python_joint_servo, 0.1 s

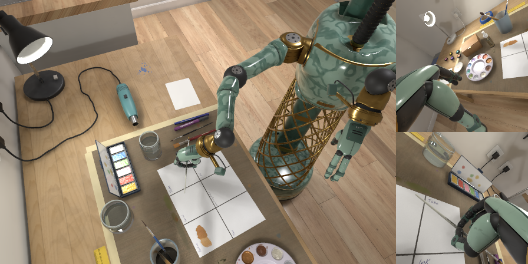R joints 88 40 87 56 50 86 -87, 516 -382 797, 2 -5 -100, 28 -96 6, 0, tips 15 30 90, 16 43 92, 6 38 54. L joints 150 -6 45 70 -47 -59 55, 455 -17 1001, 0 0 -100, -100 0 0, 81, tips 13 10 103, 18 -89 104, 3 -89 105. Torso joints 557. Camera 853 -223 1571, -51 -18 -84, -36 93 2
right.servo_j([1.535, 0.697, 1.520, 0.970, 0.880, 1.502, -1.521])
right.gripper.move(0.000)
right.move_thumb(0.015, 0.030, 0.090)
right.move_index(0.016, 0.043, 0.092)
right.move_middle(0.006, 0.038, 0.054)
left.servo_j([2.615, -0.113, 0.790, 1.229, -0.817, -1.032, 0.960])
left.gripper.move(0.081)
left.move_thumb(0.013, 0.010, 0.103)
left.move_index(0.018, -0.089, 0.104)
left.move_middle(0.003, -0.089, 0.105)
torso.move(0.557)

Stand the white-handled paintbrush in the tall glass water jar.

right.servo_j([1.535, 0.702, 1.520, 0.982, 0.879, 1.507, -1.515])
right.gripper.move(0.001)
right.move_thumb(0.015, 0.034, 0.088)
right.move_index(0.017, 0.040, 0.090)
